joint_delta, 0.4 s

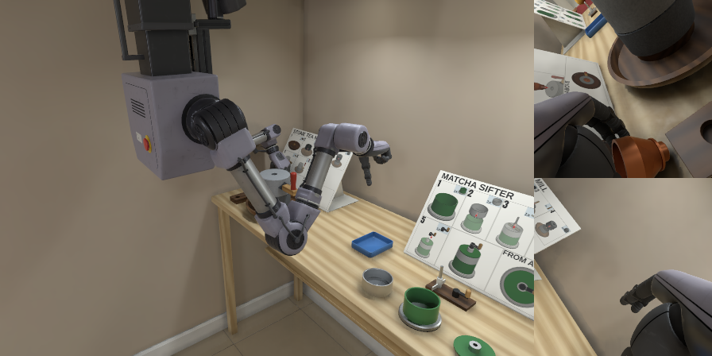R joints 18 13 129 20 -87 -10, 544 -280 288, 39 -4 -92, 87 35 36, 96, tips 15 -11 123, 26 104 125, 5 104 125, -11 40 66, -27 38 60. L joints 41 14 56 42 -94 -91, 598 326 48, 8 12 -99, -9 99 11, 53, tips 15 -11 124, 23 -79 125, 5 -79 125, -11 -40 64, -27 -38 58. Torso joints 578. Base. Camera -328 -978 688, 51 78 -36, 83 -56 -3

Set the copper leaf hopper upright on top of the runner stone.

R500500500500500500500t500500500i500501500m500500500r500500500l500500500 L498506550508462530484t501481498i499510499m500510498r500500496l500500497 B500500500
